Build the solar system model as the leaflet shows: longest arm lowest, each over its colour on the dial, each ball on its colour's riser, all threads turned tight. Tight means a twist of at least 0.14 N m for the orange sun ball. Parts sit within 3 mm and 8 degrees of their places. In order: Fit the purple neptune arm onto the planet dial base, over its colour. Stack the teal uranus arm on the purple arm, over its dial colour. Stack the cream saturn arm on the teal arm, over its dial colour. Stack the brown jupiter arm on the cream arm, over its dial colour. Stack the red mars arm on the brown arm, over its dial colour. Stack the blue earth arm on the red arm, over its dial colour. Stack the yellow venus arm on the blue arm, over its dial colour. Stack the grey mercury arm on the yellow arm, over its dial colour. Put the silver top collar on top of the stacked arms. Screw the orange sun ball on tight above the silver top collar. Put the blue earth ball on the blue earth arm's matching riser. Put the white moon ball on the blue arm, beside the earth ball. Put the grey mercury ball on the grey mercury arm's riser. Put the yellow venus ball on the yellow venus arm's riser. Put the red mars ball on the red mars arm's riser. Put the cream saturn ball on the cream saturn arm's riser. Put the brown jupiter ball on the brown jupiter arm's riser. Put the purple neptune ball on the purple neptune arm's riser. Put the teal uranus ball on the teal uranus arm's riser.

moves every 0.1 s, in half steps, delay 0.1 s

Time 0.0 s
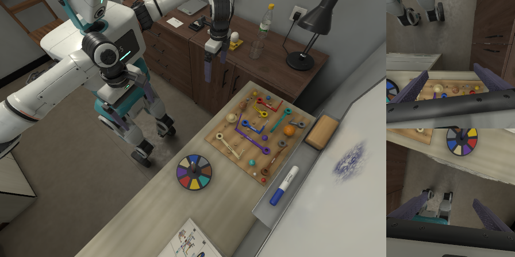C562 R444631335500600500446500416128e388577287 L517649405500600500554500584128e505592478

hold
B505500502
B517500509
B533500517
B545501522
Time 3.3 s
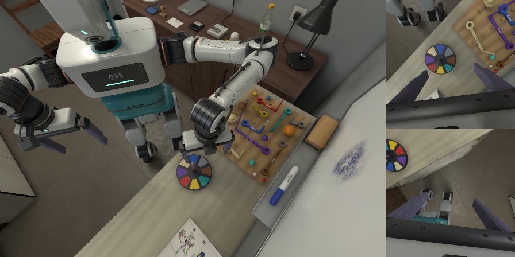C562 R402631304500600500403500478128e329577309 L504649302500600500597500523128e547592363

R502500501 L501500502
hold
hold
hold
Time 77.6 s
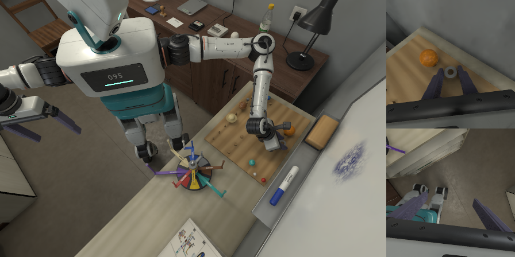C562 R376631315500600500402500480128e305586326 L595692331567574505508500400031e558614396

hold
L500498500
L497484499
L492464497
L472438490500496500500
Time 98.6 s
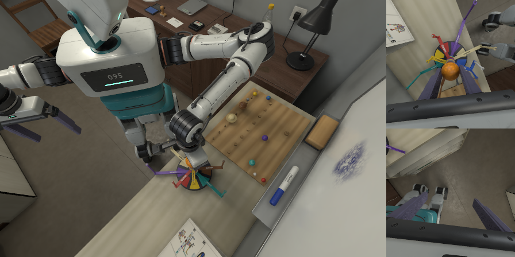C562 R376631315500600500402500480128e305586326 L491655299501600500454500589049e538579356

L500500500500608500500
L500500500500608500500e505514497
L499500503500610500500
L499500503500610500500
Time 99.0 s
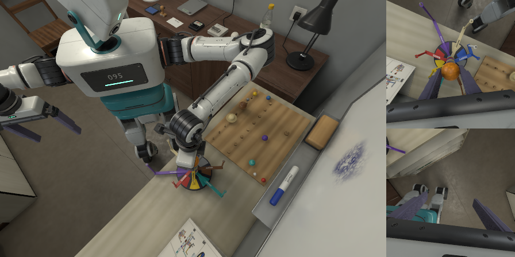C562 R376631315500600500402500480128e305586326 L491655298500600500530500595049e540582356

L499500503502608499500e503512496
L499500503502608499500
L500500504502610499500
L502500504502610499500e504510498
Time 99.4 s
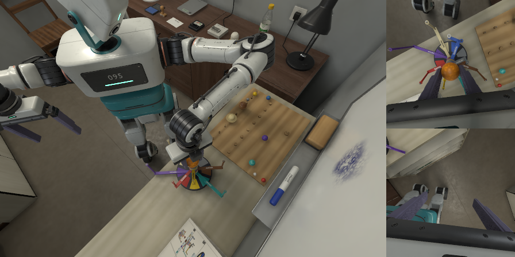C562 R376631315500600500402500480128e305586326 L491655298500600499591500541049e541586355

L502500504502608499500
L502500504502608499500
L502500504502610499500e501508497
L502500504501610497500
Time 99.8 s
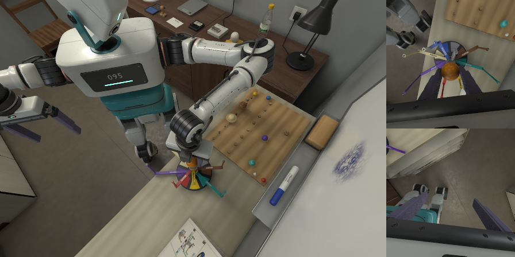C562 R376631315500600500402500480128e305586326 L491655298499600499592500460049e542589355

L504500503499608498500
L504500503500608500500e504512500
L504500503501608497500
L504500503501608497500e501506497
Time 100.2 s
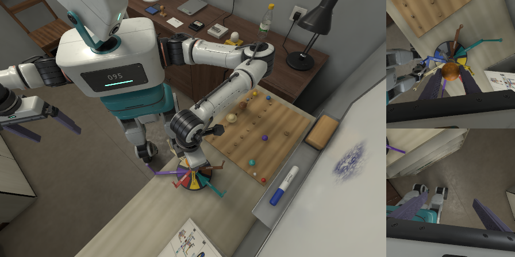C562 R376631315500600500402500480128e305586326 L491655298499600500541500409049e542592354

L505500502500608500500
L505500502500610500500
L504500500499610498500e502510499
L504500500499608498500
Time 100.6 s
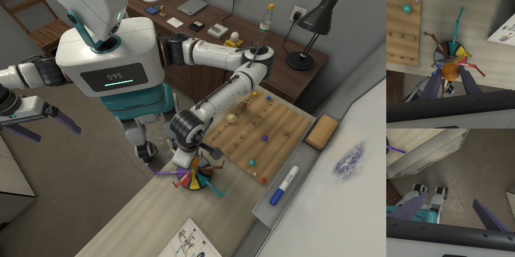C562 R376631315500600500402500480128e305586326 L491655299499600500451500413049e542594353

L504500500499608498500e502508499
L504500500500608500500
L502500499500608500500e503506501
L502500499500608500500
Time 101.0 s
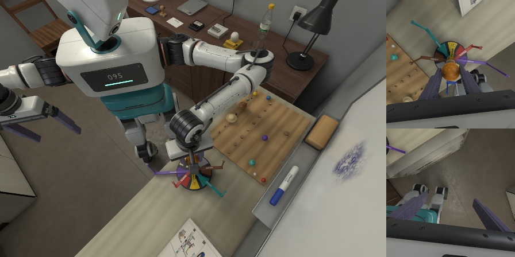C562 R376631315500600500402500480128e305586326 L491655299500600500405500468049e542596353

L502500499498608501500
L502500499498584501500e500502500
L502500499500540500500
L502500499500510500500
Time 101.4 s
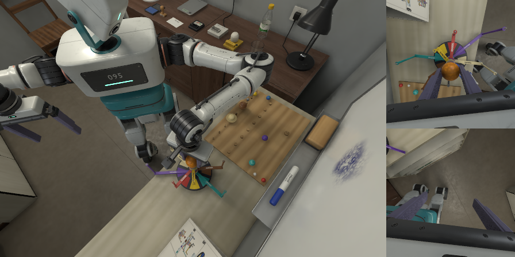C562 R376631315500600500402500480128e305586326 L491655299500600500414500551049e543597353

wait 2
L500500500500498500508
hold
L500500500500500500500
hold
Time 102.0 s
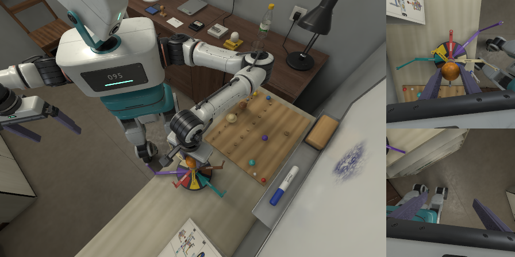C562 R376631315500600500402500480128e305586326 L491655299500600500416500555049e543597353

hold
hold
L500500500500474500500
L500502500500430500500
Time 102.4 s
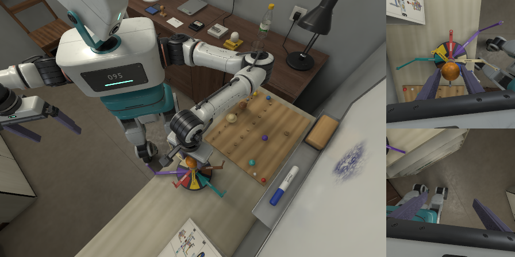C562 R376631315500600500402500480128e305586326 L491655299500600500416500555057e543597353

L500502500500402500500
L500500500500392500500e499488503
L500500500500390500500
L500498500500392500500
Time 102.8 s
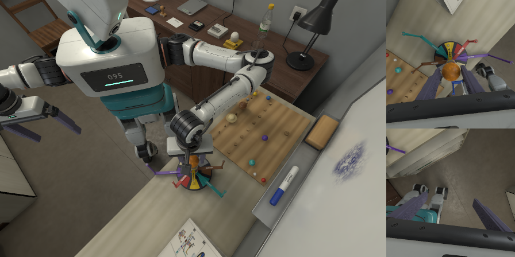C562 R376631315500600500402500480128e305586326 L491655299500600500402500481057e543596353

L500500500500392500500e500490504
L500500500500392500500
L500500500500392500500
L500500500500390500500e496486502
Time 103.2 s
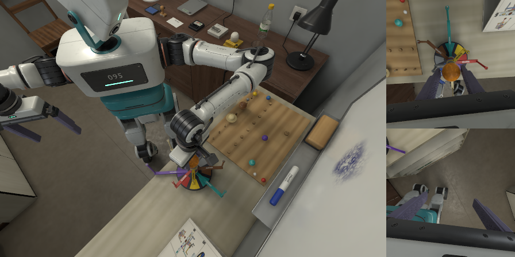C562 R376631315500600500402500480128e305586326 L491655299500600500448500415057e543594354

L500500500500390500500
L500498500500392500500
L500500500500392500500e498490501
L500500500500392500500
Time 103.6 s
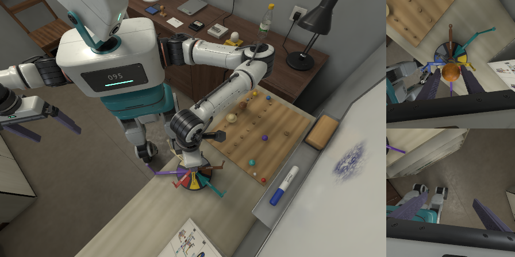C562 R376631315500600500402500480128e305586326 L491655299500600500528500404057e542592354

L500500500500392500500e496486502
L500502500501390502500
L500500500501390502500e496486502
L500500500500392500500
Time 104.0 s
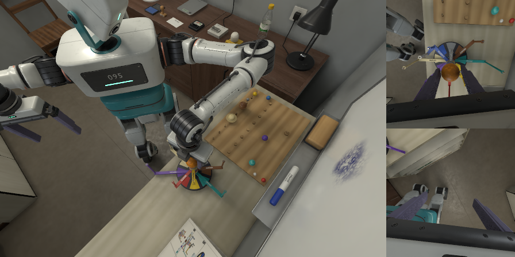C562 R376631315500600500402500480128e305586326 L491656299500600500590500457057e542590355

L500498500500392500500
L500500500500392500500e495486503
L500500500500392500500
L500500500500392500500
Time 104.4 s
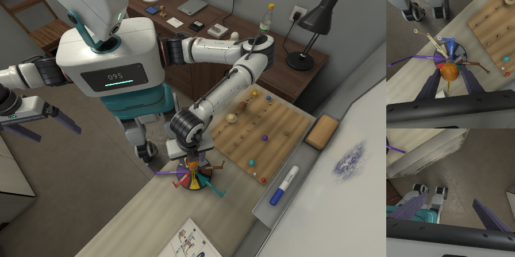C562 R376631315500600500402500480128e305586326 L491656299500600500596500528057e541586355

L500500500500390500500e495484503
L500500500500390500500
L500500500500392500500
L500500500500392500500e496482505
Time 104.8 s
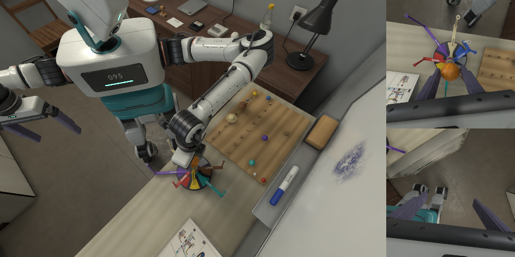C562 R376631315500600500402500480128e305586326 L491656299501600500534500594057e540583356

L500500500498392501500
L500498500498392501500
L500500500500416500500e495486503
L500500500500460500500
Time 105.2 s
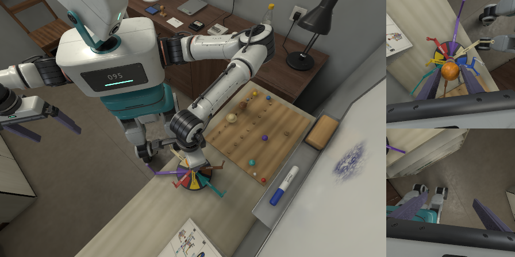C562 R376631315500600500402500480128e305586326 L491655299500600500456500590057e539580356

hold
hold
L500500500500500500497
hold
hold
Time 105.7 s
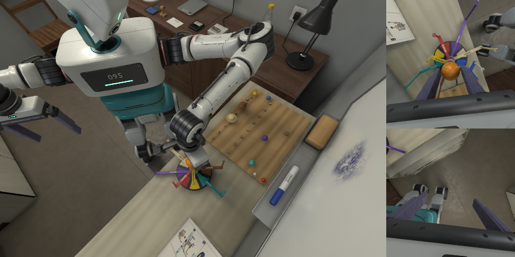C562 R376631315500600500402500480128e305586326 L491656299500600500447500585057e538579357

hold
L500500500500502500497
hold
L500500500500500500497
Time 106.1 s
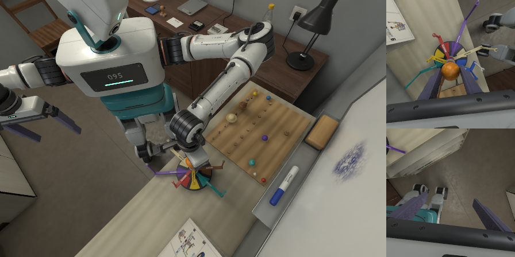C562 R376631315500600500402500480128e305586326 L491656299500600500447500585051e538579357

hold
L500500500500500500497
hold
L500500500500524500500
L500500500500568500500
